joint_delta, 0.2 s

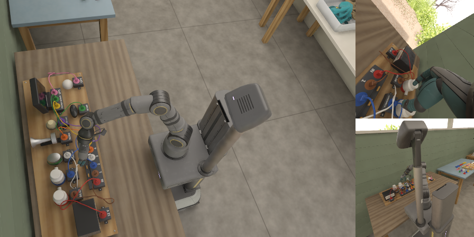R joints 38 23 27 97 35 51 -107, 524 -22 208, 21 -6 -98, 36 93 2, 26, tips 13 13 105, 13 66 105, 6 37 63. Torso joints 577. Base. Camera 480 496 1556, -30 -39 -87, -93 32 17

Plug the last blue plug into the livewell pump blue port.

R516435502534508530509499t500500500i500501500m500500500 B500500500
